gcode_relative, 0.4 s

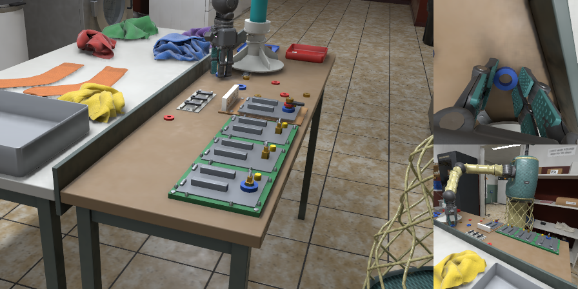R 540 -699 26, 0 0 -100, 25 -97 0, 33. Camera 1073 864 515, -29 -86 -42, -95 30 5

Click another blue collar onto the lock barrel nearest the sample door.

G91 G1 X0.5 Y28.3 Z55.5 A0.0 B0.0 C0.0 S0.1
